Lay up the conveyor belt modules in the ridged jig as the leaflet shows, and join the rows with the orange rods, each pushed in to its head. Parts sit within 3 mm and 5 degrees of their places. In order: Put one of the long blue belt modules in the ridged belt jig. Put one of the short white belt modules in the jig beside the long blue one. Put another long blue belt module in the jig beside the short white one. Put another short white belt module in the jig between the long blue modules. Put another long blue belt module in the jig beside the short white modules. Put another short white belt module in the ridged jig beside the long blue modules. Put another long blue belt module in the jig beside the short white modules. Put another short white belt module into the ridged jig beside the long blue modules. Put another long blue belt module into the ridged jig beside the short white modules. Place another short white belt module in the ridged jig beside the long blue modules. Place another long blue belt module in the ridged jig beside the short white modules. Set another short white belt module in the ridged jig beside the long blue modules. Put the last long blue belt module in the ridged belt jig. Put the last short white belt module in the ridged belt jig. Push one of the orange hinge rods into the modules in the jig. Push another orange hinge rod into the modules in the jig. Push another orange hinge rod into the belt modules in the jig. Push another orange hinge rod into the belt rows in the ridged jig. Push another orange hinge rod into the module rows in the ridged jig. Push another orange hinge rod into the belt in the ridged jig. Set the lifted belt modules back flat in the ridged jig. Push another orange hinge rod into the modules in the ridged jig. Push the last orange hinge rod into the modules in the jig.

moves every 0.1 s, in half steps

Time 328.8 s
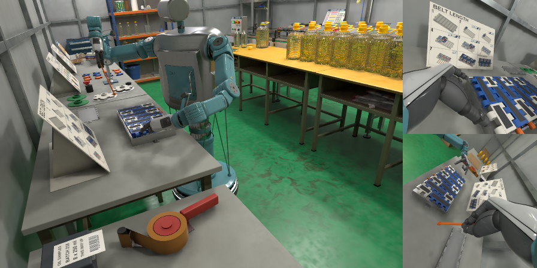C526 R363563610489599505524507403000t513542624i522546624m506551626e348562680 L444610501465553577591500542072t515512623i515394624m506456574e519590535

Rt502502499i502504501
hold
hold
hold
hold
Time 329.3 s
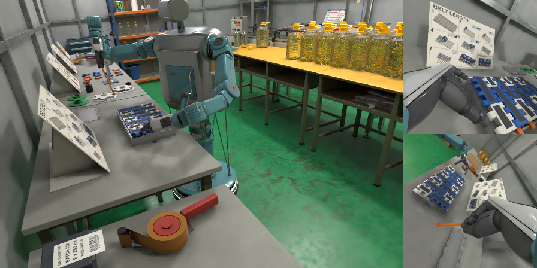C526 R363563610489599504524507403000t513542624i523546624m506552626e348562680 L444610501465553577591500542072t515512623i515394624m506456574e519590535

hold
hold
Rt501502499m500498499
Ri502504501
hold
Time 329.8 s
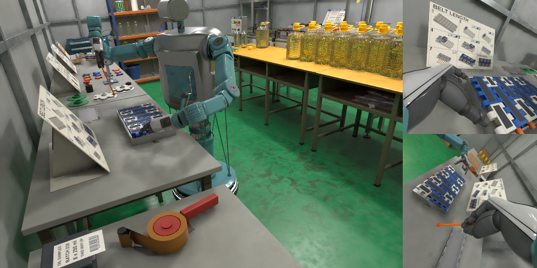C526 R363563610489599504524507403000t513542624i523546624m506552626e348562680 L444610501465553577591500542072t515512623i515394624m506456574e519590535

Rm499498499
Rt501503499
Ri501504501
Rm500498499
hold
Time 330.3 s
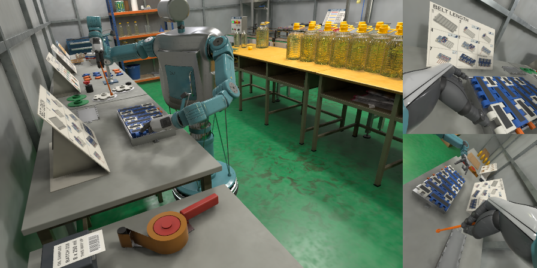C526 R363563610489599504524507403000t513542623i524546624m506552626e348562680 L444610501465553577591500542072t515512623i515394624m506456574e519590535

hold
hold
hold
hold
hold
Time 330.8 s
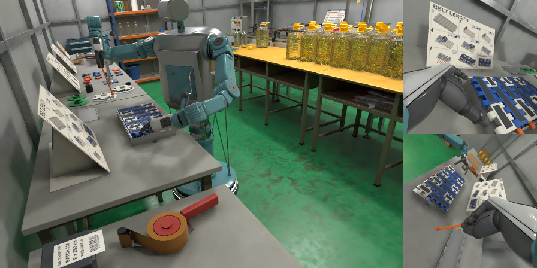C526 R363563610489599504524507403000t513542623i523546624m506552626e348562680 L444610501465553577591500542072t515512623i515394624m506456574e519590535

Rt501502499i502504501
hold
hold
hold
hold
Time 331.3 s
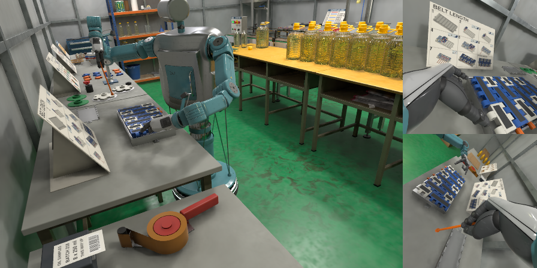C526 R363563610489599504524507403000t513542623i524546624m506552625e348562680 L444610501465553577591500542072t515512623i515394624m506456574e519590535

hold
hold
hold
hold
hold
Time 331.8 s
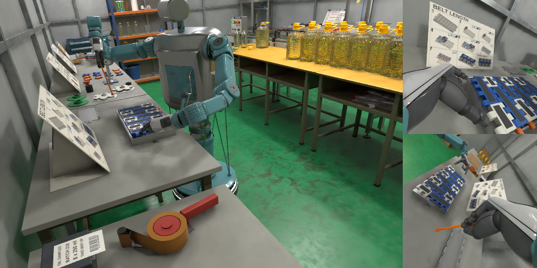C526 R363563610489599504524507403000t513542623i524546624m506552625e348562680 L444610501465553577591500542072t515512623i515394624m506456574e519590535

hold
hold
hold
hold
hold
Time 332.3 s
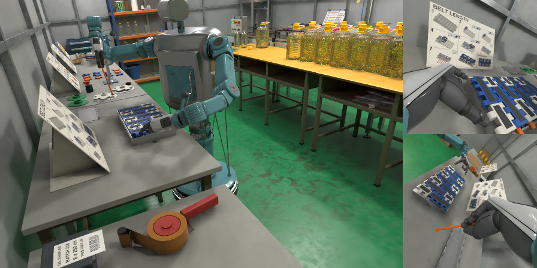C526 R363563610489599504524507403000t513542623i524546624m506552625e348562680 L444610501465553577591500542072t515512623i515394624m506456574e519590535

hold
Ri501504501
hold
hold
hold
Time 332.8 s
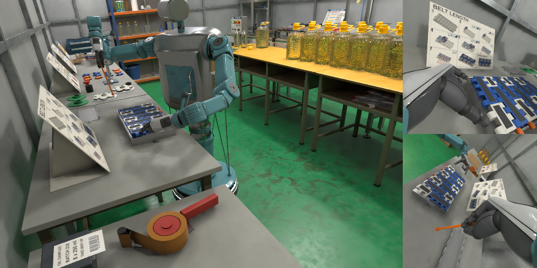C526 R363563610489599504524507403000t513542623i524546624m506552625e348562680 L444610501465553577591500542072t515512623i515394624m506456574e519590535

hold
hold
hold
hold
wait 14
R503504501
